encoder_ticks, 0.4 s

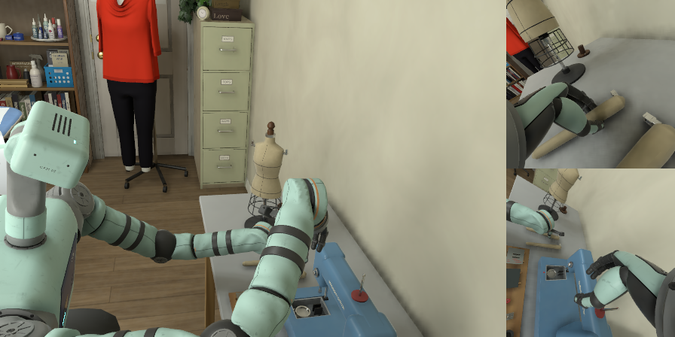R joints 100 40 -51 74 110 -93 39, 609 -26 318, 0 0 -100, 71 70 0, 40, tips 12 13 104, 17 66 105, 4 66 106. L joints 51 22 -11 70 24 -110 138, 666 327 16, 38 -4 -92, -11 -99 0, 19, tips 12 -22 104, 18 -53 106, 3 -53 105. Torso joints 205. Base. Camera 297 -709 860, 22 87 -43, 97 -22 6
3189,2501,1472,2891,3298,987,2493,40,12,13,104,17,66,105,4,66,106,2626,2304,1920,2840,2322,795,3618,19,12,-22,104,18,-53,106,3,-53,105,205,0,0,2048

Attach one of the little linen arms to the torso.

3179,2529,1475,2932,3308,982,2508,40,12,14,104,18,65,105,4,65,106,2629,2301,1935,2860,2329,766,3615,4,14,-40,99,17,-40,101,4,-48,103,205,0,0,2048
